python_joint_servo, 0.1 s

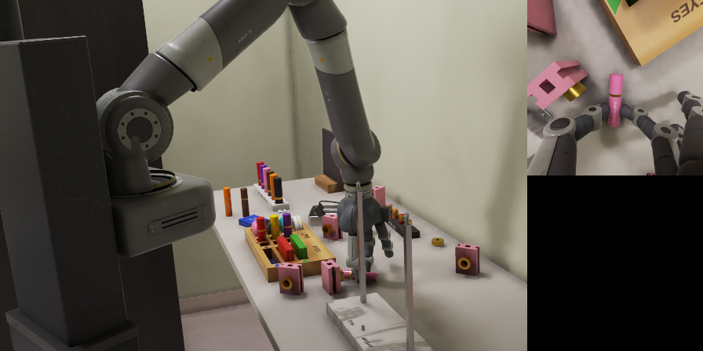R joints 19 49 11 113 -27 21 -19, 546 -78 26, 5 2 -100, 93 37 5, 14, tips 0 -20 175, 30 105 171, 0 17 177, -30 106 171. Torso joints 825. Base. Camera -485 -940 593, 64 73 -24, 73 -67 -8
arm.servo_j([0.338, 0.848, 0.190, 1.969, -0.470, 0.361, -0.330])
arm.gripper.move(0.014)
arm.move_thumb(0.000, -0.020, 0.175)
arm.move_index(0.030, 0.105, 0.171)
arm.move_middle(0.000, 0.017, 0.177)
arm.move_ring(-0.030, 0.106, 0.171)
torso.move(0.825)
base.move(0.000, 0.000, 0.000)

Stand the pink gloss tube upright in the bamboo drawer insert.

arm.servo_j([0.330, 0.862, 0.188, 1.929, -0.457, 0.389, -0.315])
arm.gripper.move(0.000)
arm.move_thumb(0.000, -0.014, 0.173)
arm.move_index(0.030, 0.097, 0.175)
arm.move_middle(0.000, 0.007, 0.174)
arm.move_ring(-0.030, 0.100, 0.174)
